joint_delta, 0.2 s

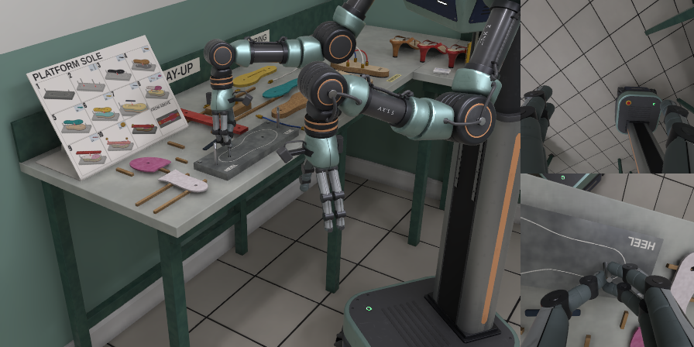R joints 28 1 69 9 -96 -52, 563 -213 865, -1 14 -99, 61 78 10, 0, tips 0 -8 145, 12 8 147, -12 0 144. L joints 25 16 90 16 -115 90, 528 334 971, 0 0 -100, 0 -100 0, 126, tips 0 75 145, 12 -74 147, -12 -74 147. Torso joints 816. Base. Camera 942 1284 1584, -26 -84 -47, -95 31 -2

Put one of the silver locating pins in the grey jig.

R499500492500510498500t500510495i500486494m500496498 B500500500
